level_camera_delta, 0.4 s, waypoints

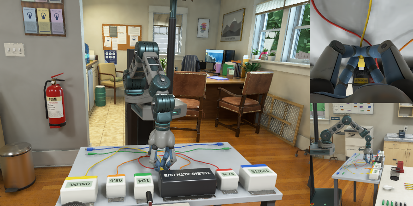R 38 469 770, 0 100 -3, 80 -2 -60, 13, tips 0 -11 154, 10 0 153, 0 22 157, -21 0 157. Base. Camera 509, 1 26 97, 100 -3 0

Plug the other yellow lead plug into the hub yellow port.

R500500490501498499487t500503498i495500497m500484492r515500492 B500500500
